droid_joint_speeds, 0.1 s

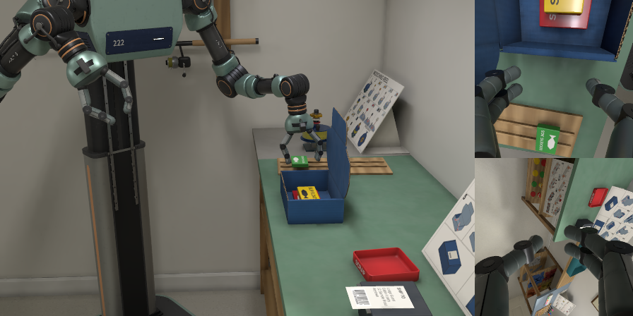R joints 18 49 120 66 -91 -35, 520 -301 387, 46 33 -82, 30 81 50, 25, tips 0 -22 146, 12 20 146, -12 20 146. L joints -1 27 101 23 -93 55, 440 383 108, 11 6 -99, -63 -77 -12, 77, tips 0 48 146, 12 -46 147, -12 -47 147. Torso joints 913. Base. Camera 1588 -853 664, -73 61 -31, 65 76 -2

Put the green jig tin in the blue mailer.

[0.00, -0.01, -0.01, -0.01, -0.01, -0.01, 0.80, 0.000, 0.000, 0.000, 0.000, 0.000, 0.000, 0.000, 0.000, 0.000, -0.74, 0.85, 0.41, 0.47, 0.31, 0.45, 0.38, 0.000, 0.000, 0.000, 0.000, 0.000, 0.000, 0.000, 0.000, 0.000, 0.000, 0.000, 0.000, 0.00]
